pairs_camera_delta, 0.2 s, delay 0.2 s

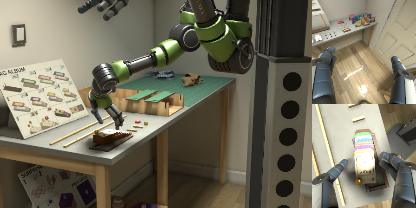R -182 73 1688, 25 80 55, 82 13 -56, 75, tips 0 -47 146, 12 46 146, -12 45 147. L -141 -216 984, -73 64 -23, -47 -22 85, 126, tips 0 75 145, 12 -74 147, -12 -74 147. Base. Camera 547, 0 -97 -24

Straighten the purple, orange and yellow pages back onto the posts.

R: position x=+0 y=+19 z=+5 rotation rx=+0.0 ry=+0.5 rz=+0.1 grip=+1 thumb thumb_x=+0 thumb_y=+0 thumb_z=+0 index index_x=+0 index_y=+0 index_z=+0 middle middle_x=+0 middle_y=+0 middle_z=+0 | L: position x=+0 y=+0 z=+0 | base forward=+0 left=+0 turn_left=+0.0
